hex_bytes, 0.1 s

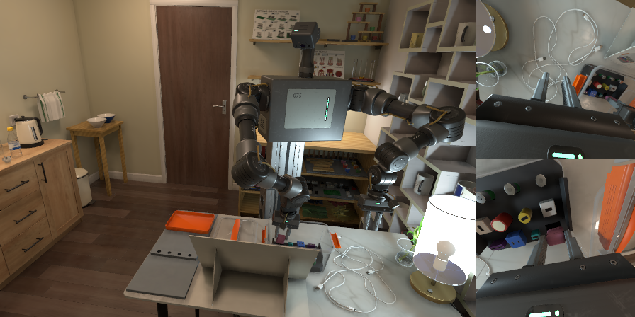R 216 753 1036, -8 98 17, -99 -10 11, 35. L 523 605 906, -3 100 -9, -100 -3 5, 26. Base. Camera 838, 1 36 93, 100 -3 0

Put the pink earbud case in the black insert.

80D7FA81D800800800FFC800800800800800800C31800800800
